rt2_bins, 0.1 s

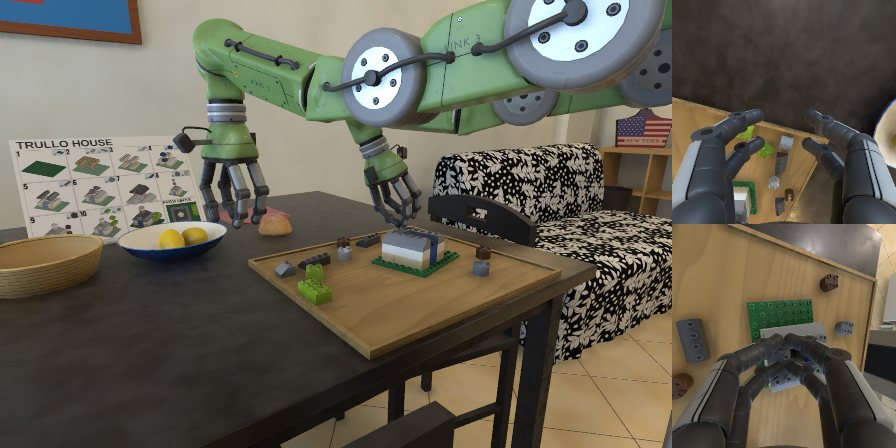R 457 -36 100, -24 -34 -91, -94 -16 31, 0, tips 18 -8 147, 18 8 147, -18 8 147, -18 -8 147. L 480 332 152, 0 0 -100, 96 26 0, 45, tips 19 30 147, 18 -30 147, -18 -31 147, -18 30 147. Base. Camera -137 540 303, 80 -54 -26, -56 -83 -1

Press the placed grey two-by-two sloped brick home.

0 127 128 126 128 128 128 255 128 128 128 128 128 128 128 128 128 128 128 128 128 128 128 128 128 128 165 128 128 128 128 128 128 128 128 128 128 128 128 128 128 128
